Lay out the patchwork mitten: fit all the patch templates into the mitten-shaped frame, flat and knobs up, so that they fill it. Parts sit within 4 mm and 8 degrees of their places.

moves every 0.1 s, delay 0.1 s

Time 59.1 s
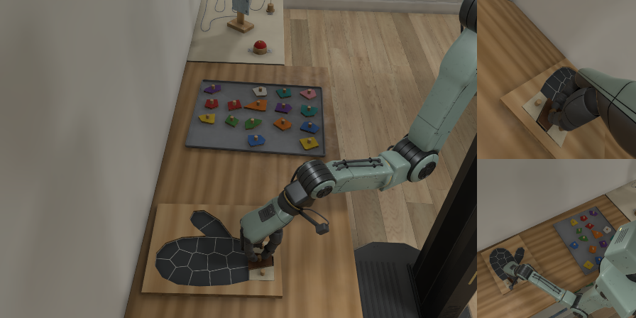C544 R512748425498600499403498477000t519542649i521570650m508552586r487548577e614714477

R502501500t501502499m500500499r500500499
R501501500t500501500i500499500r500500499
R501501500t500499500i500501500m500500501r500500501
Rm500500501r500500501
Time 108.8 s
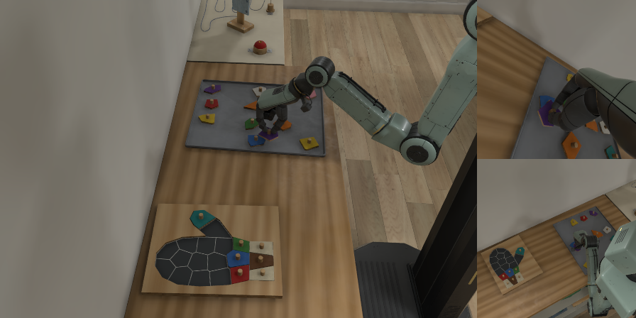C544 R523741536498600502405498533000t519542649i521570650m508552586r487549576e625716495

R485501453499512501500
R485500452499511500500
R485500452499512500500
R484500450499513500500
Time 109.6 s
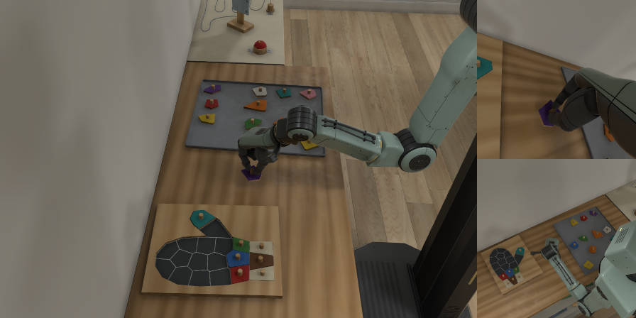C544 R508741492498600502425497567000t519542649i521570650m508552586r487549576e616715487

R482500441499515500500
R482500442499515500500
R482500442499515499500
R482500444499514499500
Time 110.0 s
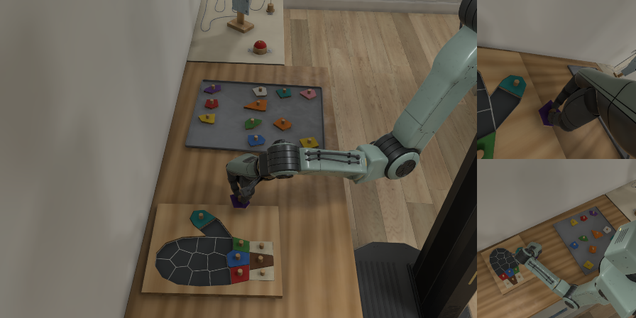C544 R499741466498600502444497582000t519542649i521570650m508552586r487549576e600710476

R484500449499513500500
R486501455499511500500
R489504463499509500500
R492507472499507500500
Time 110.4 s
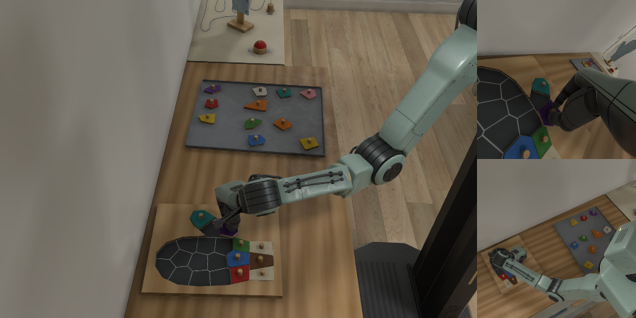C544 R492742444499600503460497592000t519542649i521570650m508552586r487549576e584698460

R495508483499504500500
R497507491499502500500
R498505497
R499503500
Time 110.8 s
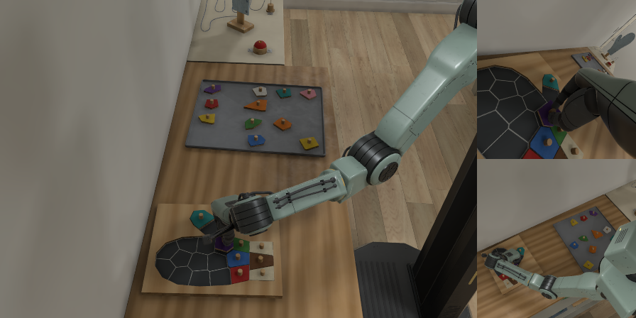C544 R490745437499600502466498594000t519542649i521570650m508552586r487549576e578692454

hold
hold
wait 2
R501500500501500500500
R501500501
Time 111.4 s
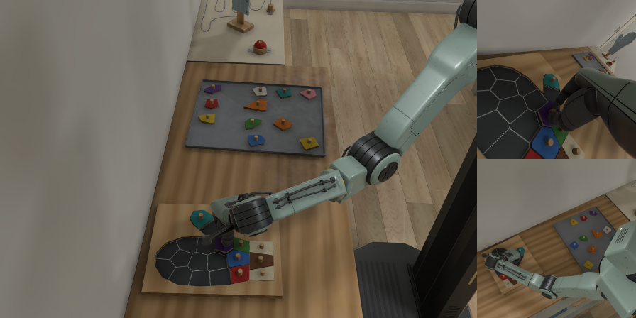C544 R490746437499600502466498594000t519542649i521570650m508552586r487549576e578692454

R500500501
hold
hold
R499500501500501500500
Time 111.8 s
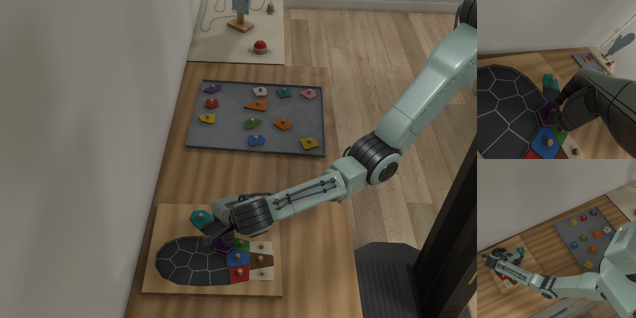C544 R490746437499600503466497594000t519542649i521570650m508552586r487549576e578692454

R498500501499502500500
R498501500
R499502500
R500504500
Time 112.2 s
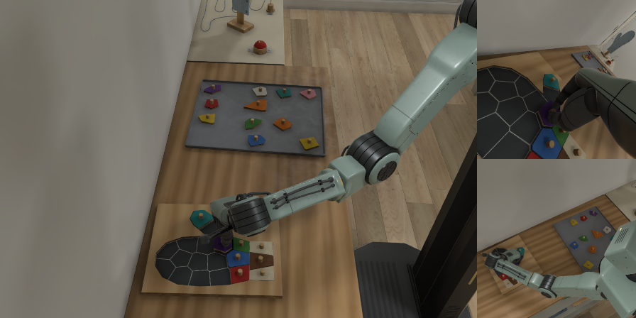C544 R489747438499600502468498595000t519542649i521570650m508552586r487549576e577691454

R500504500
R501504499
R501503499t501502500
R501503499t500501500i500499500
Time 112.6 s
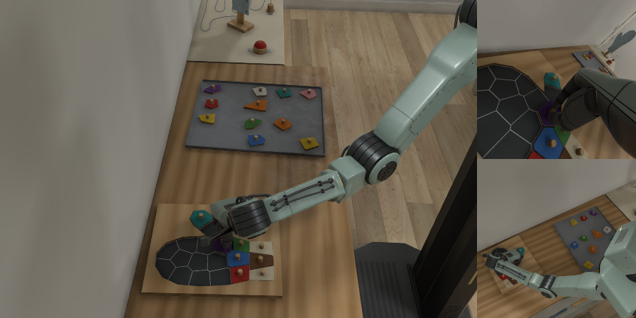C544 R490748437499600502468498595000t519542649i521570650m508552586r487549576e577691454

Rt500499500i500501500
hold
Rt500499500i500501500
Rt500499500i500502500
Rt500497500i500503500
hold
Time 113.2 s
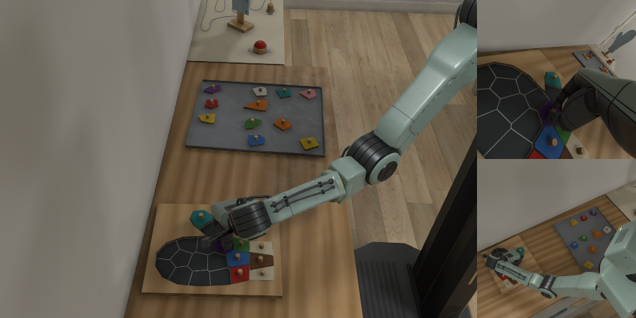C544 R490749437499600502468498595002t519540649i522571650m508552586r487549576e577691454

hold
R500496500i499501500
R501492501t500496500i499504500m500500501r500500501
R502487503t500497500m500500502r500500502
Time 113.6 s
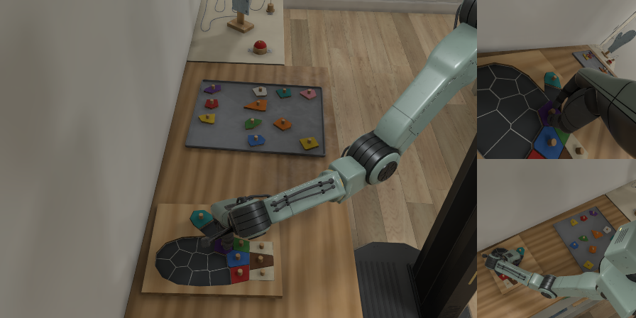C544 R490748437499600502468498595006t519538649i521573650m508552586r487549576e577691454

R505485508m500500503r500500503
R511486518i500502500
R518489529501501500500m500500502
R525494539
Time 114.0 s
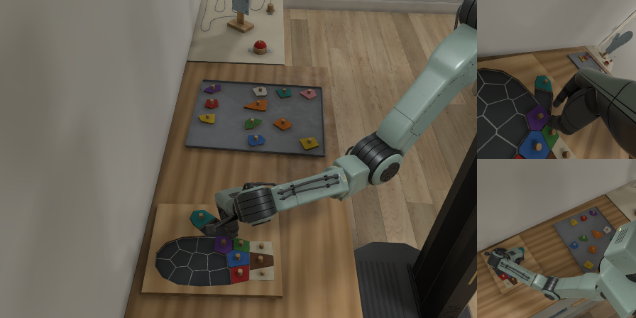C544 R493742443499600502468498595010t519535649i521577650m508552589r487549579e581695457

R530499546
R532501549
R532501550
R532501550501501499500
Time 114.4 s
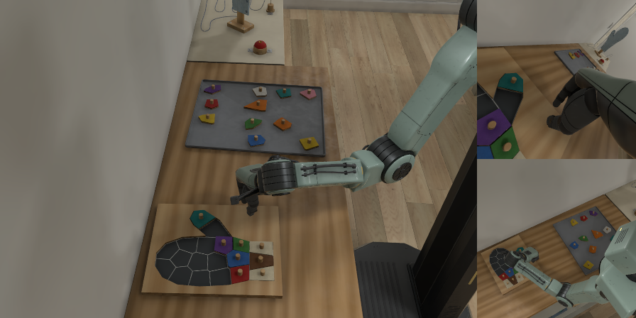C544 R505741460498600502468498595011t519535649i521577650m508552590r487549579e594706469

R532501549501502499500
R531500549
R531500550
R532500550501501500500
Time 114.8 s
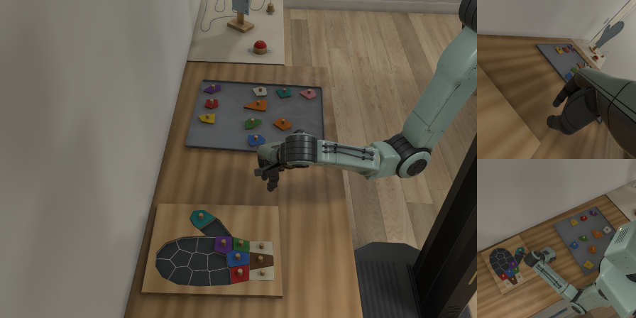C544 R520741482499600502470498595011t519535649i521577650m508552590r487549579e610713480

R532501550
R532501549
R531500549501501500500
R531500549
